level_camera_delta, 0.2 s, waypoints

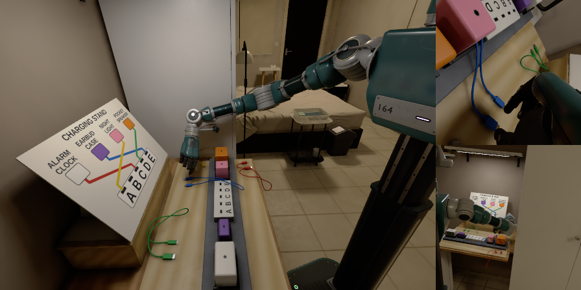R -143 492 682, -30 95 -5, 16 -1 -99, 13, tips 15 27 124, 15 66 125, 6 44 75, -10 40 66, -22 39 59. Base. Camera 556, -2 49 87, 100 5 0

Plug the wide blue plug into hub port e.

R500515499500499500499t500499500i500500500m500500500r499500500l500500500
